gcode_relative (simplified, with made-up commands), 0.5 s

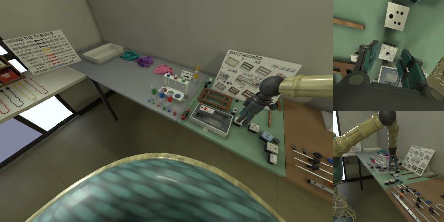R 630 -290 69, 0 0 -100, -95 32 0, 56. Base. Camera 123 23 602, 60 20 -77, 31 -95 0

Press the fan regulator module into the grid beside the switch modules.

G91 G1 X-0.2 Y0.1 Z-21.9
